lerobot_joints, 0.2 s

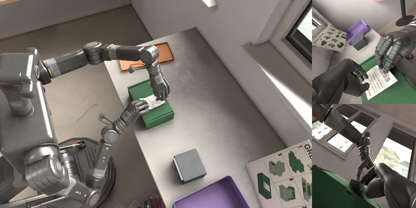R joints 20 12 -34 127 -35 -33 42, 528 -24 861, 86 28 -42, 40 13 91, 0, tips 15 42 123, 22 52 125, 4 53 124, -12 50 121, -28 50 109. L joints 95 14 -63 64 94 -79 -37, 604 -16 870, 0 0 -100, -9 100 0, 9, tips 15 -34 124, 21 -58 125, 4 -59 125, -12 -59 121, -28 -62 109. Torso joints 147. Base. Camera 350 -543 1817, 21 45 -87, 91 -41 1
{"right_j1.pos": 19.8, "right_j2.pos": 12.2, "right_j3.pos": -34.5, "right_j4.pos": 126.8, "right_j5.pos": -35.0, "right_j6.pos": -32.5, "right_j7.pos": 41.7, "right_grip.pos": 0, "right_thumb_x.pos": 15.5, "right_thumb_y.pos": 41.9, "right_thumb_z.pos": 123.1, "right_index_x.pos": 21.5, "right_index_y.pos": 52.0, "right_index_z.pos": 125.2, "right_middle_x.pos": 3.9, "right_middle_y.pos": 53.3, "right_middle_z.pos": 123.9, "right_ring_x.pos": -12.2, "right_ring_y.pos": 49.6, "right_ring_z.pos": 120.7, "right_little_x.pos": -27.7, "right_little_y.pos": 50.0, "right_little_z.pos": 108.7, "left_j1.pos": 94.6, "left_j2.pos": 13.5, "left_j3.pos": -62.9, "left_j4.pos": 64.4, "left_j5.pos": 93.7, "left_j6.pos": -79.4, "left_j7.pos": -37.3, "left_grip.pos": 10, "left_thumb_x.pos": 14.6, "left_thumb_y.pos": -34.5, "left_thumb_z.pos": 124.4, "left_index_x.pos": 21.3, "left_index_y.pos": -58.3, "left_index_z.pos": 125.4, "left_middle_x.pos": 4.1, "left_middle_y.pos": -59.1, "left_middle_z.pos": 125.2, "left_ring_x.pos": -12.1, "left_ring_y.pos": -59.1, "left_ring_z.pos": 121.2, "left_little_x.pos": -27.6, "left_little_y.pos": -61.8, "left_little_z.pos": 109.3, "t1.pos": 146.6, "forward.pos": 0.0, "left.pos": 0.0, "turn_left.pos": 0.0}

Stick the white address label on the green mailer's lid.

{"right_j1.pos": 19.9, "right_j2.pos": 12.2, "right_j3.pos": -34.5, "right_j4.pos": 126.9, "right_j5.pos": -35.0, "right_j6.pos": -32.6, "right_j7.pos": 41.7, "right_grip.pos": 0, "right_thumb_x.pos": 17.3, "right_thumb_y.pos": 52.5, "right_thumb_z.pos": 119.1, "right_index_x.pos": 20.3, "right_index_y.pos": 41.7, "right_index_z.pos": 120.7, "right_middle_x.pos": 4.3, "right_middle_y.pos": 48.6, "right_middle_z.pos": 121.2, "right_ring_x.pos": -12.2, "right_ring_y.pos": 49.9, "right_ring_z.pos": 120.8, "right_little_x.pos": -27.8, "right_little_y.pos": 50.0, "right_little_z.pos": 108.7, "left_j1.pos": 92.6, "left_j2.pos": 13.8, "left_j3.pos": -63.2, "left_j4.pos": 65.0, "left_j5.pos": 92.7, "left_j6.pos": -77.9, "left_j7.pos": -38.0, "left_grip.pos": 9, "left_thumb_x.pos": 15.3, "left_thumb_y.pos": -33.8, "left_thumb_z.pos": 124.1, "left_index_x.pos": 21.4, "left_index_y.pos": -58.5, "left_index_z.pos": 125.4, "left_middle_x.pos": 4.1, "left_middle_y.pos": -59.2, "left_middle_z.pos": 125.7, "left_ring_x.pos": -12.1, "left_ring_y.pos": -59.2, "left_ring_z.pos": 121.2, "left_little_x.pos": -27.5, "left_little_y.pos": -61.8, "left_little_z.pos": 109.3, "t1.pos": 146.6, "forward.pos": 0.0, "left.pos": 0.0, "turn_left.pos": 0.0}
